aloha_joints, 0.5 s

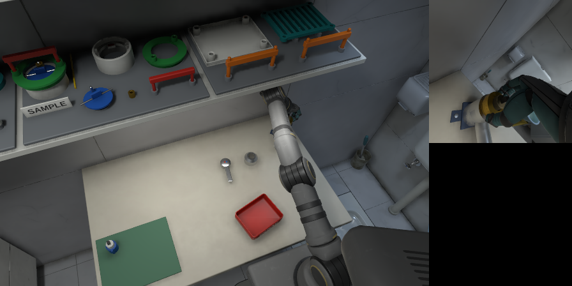R joints -5 64 -39 38 -1 74 76, 627 -182 109, 0 1 -100, 5 -100 -1, 39, tips 13 12 104, 18 65 105, 3 64 105. Torso joints 506. Base. Camera -10 374 1053, 54 -21 -81, -34 -94 1
[-0.088, 1.118, -0.681, 0.670, -0.015, 1.283, 1.324, 0.49, 0.013, 0.012, 0.104, 0.018, 0.065, 0.105, 0.003, 0.064, 0.105, 0.506, 0.000, 0.000, 0.000]

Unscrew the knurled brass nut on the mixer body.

[0.094, 0.707, -0.289, 1.283, 0.012, 0.560, 0.294, 0.30, 0.015, 0.042, 0.096, 0.017, 0.043, 0.099, 0.003, 0.052, 0.102, 0.506, 0.000, 0.000, 0.000]
